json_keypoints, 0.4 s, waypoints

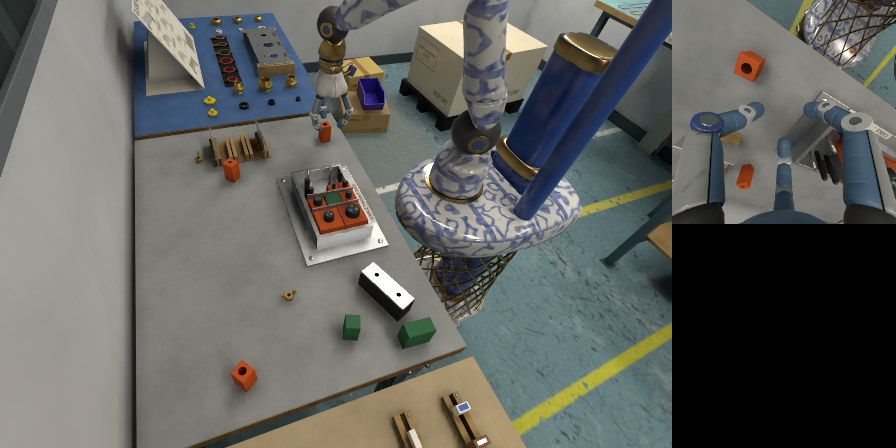R 349 -248 120, 0 1 -100, 0 100 1, 52, tips 0 -34 147, 29 17 147, -29 17 146. Base. Camera 653 561 705, -26 -59 -77, -94 33 7
{"arm": {"points": [348.8, -249.0, 240.2, 349.5, -283.8, 119.8, 349.2, -211.6, 120.6], "thumb": [0.0, -34.1, 146.6], "index": [29.5, 17.1, 146.6], "middle": [-29.5, 17.1, 146.5]}, "base": [0.0, 0.0, 0.000]}

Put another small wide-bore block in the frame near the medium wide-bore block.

{"arm": {"points": [332.1, -315.3, 218.8, 332.7, -352.5, 99.1, 331.9, -280.1, 98.5], "thumb": [0.0, -33.7, 146.5], "index": [28.8, 16.7, 146.6], "middle": [-29.2, 17.0, 146.4]}, "base": [0.1, 0.1, 0.000]}
